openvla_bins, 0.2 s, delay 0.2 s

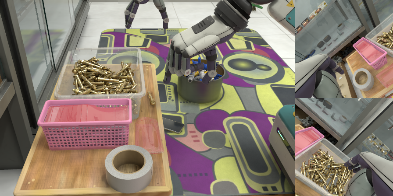R -3 -224 920, -1 83 56, -100 1 -5, 93, tips 15 -10 122, 21 103 119, 4 105 123, -13 105 119, -28 101 98. L 80 -41 617, -4 83 55, 100 -1 9, 40, tips 15 -7 122, 15 -88 122, 7 -37 87, -9 -31 79, -18 -32 71. Camera 585, 1 -83 -56

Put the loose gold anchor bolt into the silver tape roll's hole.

128 128 128 128 128 128 255 128 128 128 128 128 128 128 128 128 128 128 128 128 128 128 128 124 161 128 124 129 65 128 126 128 128 133 128 128 128 128 128 128 128 128 128 128
